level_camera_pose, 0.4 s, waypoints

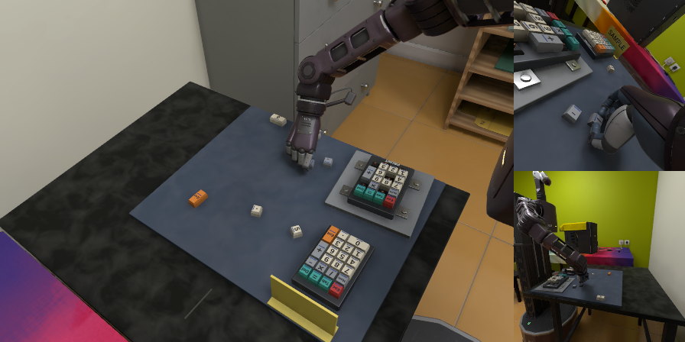R 76 646 627, 0 100 0, -34 0 -94, 7, tips 15 24 90, 15 51 91, 5 37 61, -8 34 55, -18 33 49. Base. Camera 665, -5 72 69, 100 6 0
R519661407500600500466500406007t500500500i500500500m500500500r500500500l500500500 B500500500

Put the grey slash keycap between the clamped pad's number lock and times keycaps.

R520659406500600500471500404000t499503499i500498499m500500497r500500497l500500498
